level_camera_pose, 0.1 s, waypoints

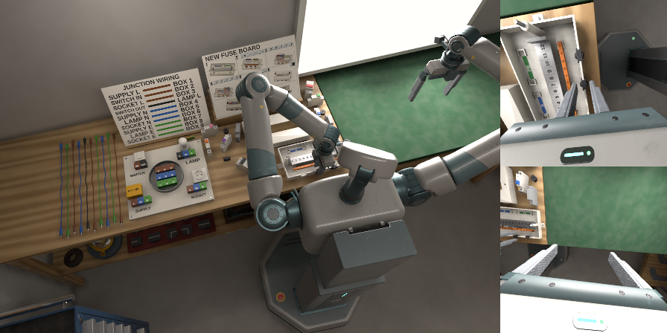R 648 1057 858, 0 100 0, 98 0 19, 128. L 261 1366 705, 0 100 0, 25 0 -97, 30. Base. Camera 1408, -3 88 47, 100 3 0
R662764464500600500598500519128 L565841426500600500525500403030 B500500500

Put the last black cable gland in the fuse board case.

L540823431 B500499500
